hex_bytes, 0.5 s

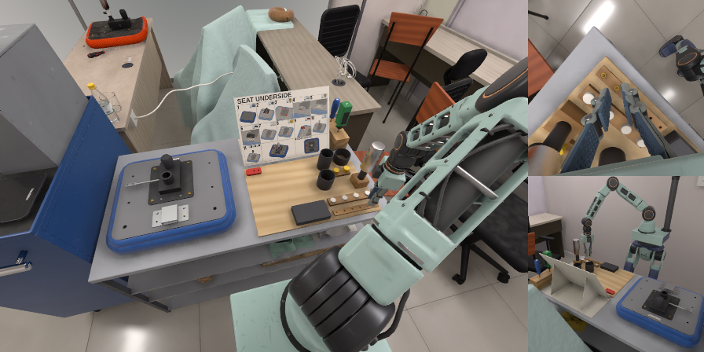R 411 708 455, 0 100 0, -29 0 -96, 20. Base. Camera 773, 0 78 62, 100 0 0

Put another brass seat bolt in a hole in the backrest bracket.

7EF80794E800800800DBB800800800
